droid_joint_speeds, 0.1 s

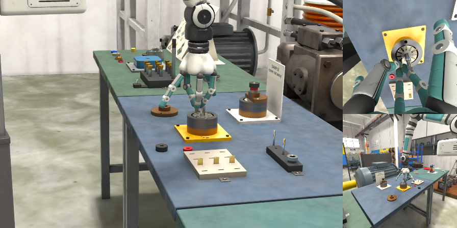R joints 5 54 112 1 14 68, 505 -36 101, 0 0 -100, 29 -96 0, 3, tips 0 -8 146, 102 -33 138, 6 7 147, -7 8 147, -102 -33 138. Torso joints 913. Base. Camera -222 -1446 542, 40 87 -29, 91 -41 2

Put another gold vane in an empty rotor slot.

[0.01, 0.00, 0.01, 0.00, 0.00, -0.01, 1.00, 0.000, 0.000, 0.000, 0.000, 0.000, 0.000, 0.000, 0.000, 0.000, 0.000, 0.000, 0.000, 0.000, 0.000, 0.000, 0.000, 0.000, 0.000, 0.00]
